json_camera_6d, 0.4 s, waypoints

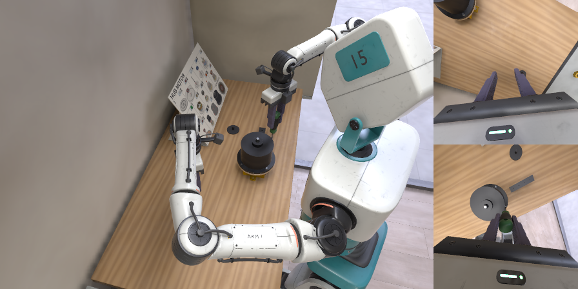R 217 -85 1144, 3 66 75, 77 -50 40, 32. L -70 121 995, 4 66 75, 26 72 -64, 50. Base. Camera 1052, -4 -66 -75
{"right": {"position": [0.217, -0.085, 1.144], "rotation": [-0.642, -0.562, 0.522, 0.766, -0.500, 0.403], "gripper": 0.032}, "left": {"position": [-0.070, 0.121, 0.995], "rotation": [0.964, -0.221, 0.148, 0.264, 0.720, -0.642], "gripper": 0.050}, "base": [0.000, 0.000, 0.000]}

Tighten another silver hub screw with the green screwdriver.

{"right": {"position": [0.217, -0.086, 1.144], "rotation": [-0.999, 0.033, 0.020, -0.012, -0.751, 0.660], "gripper": 0.000}, "left": {"position": [-0.070, 0.121, 0.996], "rotation": [0.964, -0.221, 0.148, 0.264, 0.719, -0.643], "gripper": 0.050}, "base": [0.000, 0.000, 0.000]}
